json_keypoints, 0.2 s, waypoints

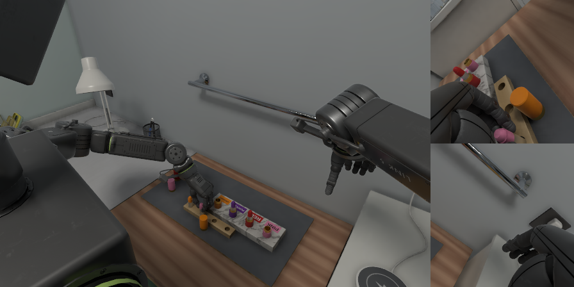R 541 -174 1133, 0 0 -100, 100 0 0, 81, tips 13 -10 103, 18 89 104, 3 90 105, -11 90 102, -24 88 86. L 476 188 835, 0 0 -100, -26 97 0, 8, tips 12 -28 104, 20 -48 105, 5 -50 105, -8 -34 54, -18 -33 49. Base. Camera 79 -296 1478, 58 61 -54, 72 -70 -1
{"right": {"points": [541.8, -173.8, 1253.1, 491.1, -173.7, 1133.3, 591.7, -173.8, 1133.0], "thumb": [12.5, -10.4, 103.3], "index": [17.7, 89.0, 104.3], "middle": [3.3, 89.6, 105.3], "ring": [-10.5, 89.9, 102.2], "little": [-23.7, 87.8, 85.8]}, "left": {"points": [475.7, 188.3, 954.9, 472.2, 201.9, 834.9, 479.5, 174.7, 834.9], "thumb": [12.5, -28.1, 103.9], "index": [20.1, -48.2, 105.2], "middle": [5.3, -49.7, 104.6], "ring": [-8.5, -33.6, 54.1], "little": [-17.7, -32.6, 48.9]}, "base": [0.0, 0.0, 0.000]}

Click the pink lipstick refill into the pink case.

{"right": {"points": [541.8, -173.6, 1253.2, 491.1, -173.6, 1133.4, 591.7, -173.7, 1133.0]}, "left": {"points": [478.0, 183.4, 977.2, 475.7, 193.1, 857.2, 480.9, 173.8, 857.2], "thumb": [13.4, -38.0, 101.4], "index": [19.1, -43.2, 103.2], "middle": [5.2, -46.3, 103.6], "ring": [-8.5, -33.6, 52.1], "little": [-16.7, -32.6, 46.9]}}
